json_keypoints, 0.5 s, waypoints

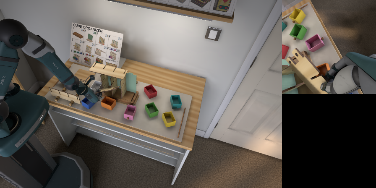R 296 415 180, -5 85 -53, 50 -44 -75, 0, tips 16 39 124, 21 55 125, 5 54 125. Base. Camera 765 -260 1108, -19 62 -76, 94 33 3
{"arm": {"points": [302.2, 313.4, 243.9, 290.8, 419.4, 188.0, 300.8, 410.5, 172.8], "thumb": [15.5, 39.4, 124.2], "index": [20.7, 54.8, 125.3], "middle": [4.5, 54.3, 125.2]}, "base": [0.0, 0.0, 0.000]}

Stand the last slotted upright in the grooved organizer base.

{"arm": {"points": [301.1, 313.4, 244.3, 289.9, 419.4, 188.3, 299.8, 410.6, 173.3], "thumb": [17.2, 51.6, 120.1], "index": [20.2, 47.3, 122.4], "middle": [4.7, 48.7, 122.6]}, "base": [34.2, 0.0, 0.000]}
